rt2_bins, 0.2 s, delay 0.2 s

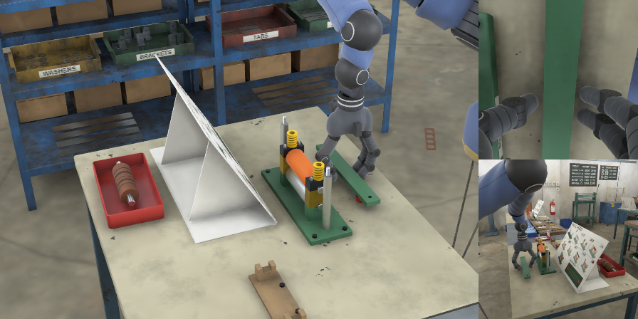R 503 -203 29, 1 0 -100, -99 17 -1, 49, tips 0 -37 177, 15 36 178, -15 35 178. Base. Camera 1438 1013 1034, -39 -75 -54, -87 48 -3

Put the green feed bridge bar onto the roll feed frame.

0 128 128 128 128 128 128 213 128 136 128 128 120 128 128 120 128 128 128 128
